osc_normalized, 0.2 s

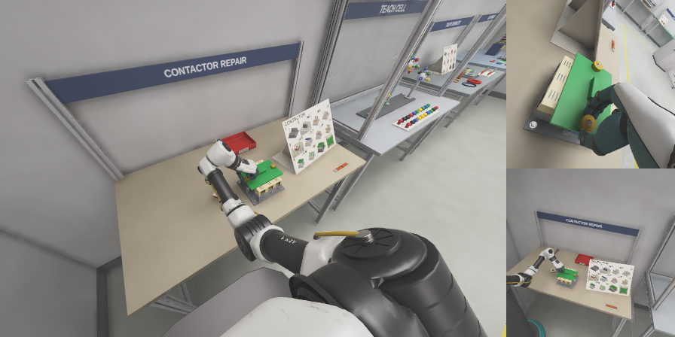R 514 -290 115, 0 0 -100, -16 -99 0, 26, tips 16 26 124, 24 67 125, 6 67 125, -10 41 66, -21 39 59. Base. Head -32 46. Camera 61 -45 709, 59 -36 -72, -52 -85 0

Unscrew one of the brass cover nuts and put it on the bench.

[-0.003, -0.001, 0.000, 0.001, 0.002, 0.170, 0.56, -0.003, 0.006, 0.000, 0.000, -0.011, 0.001, 0.000, 0.006, 0.001, 0.000, 0.000, 0.000, 0.000, 0.000, 0.000, 0.000, 0.000, 0.000, 0.000, 0.000]
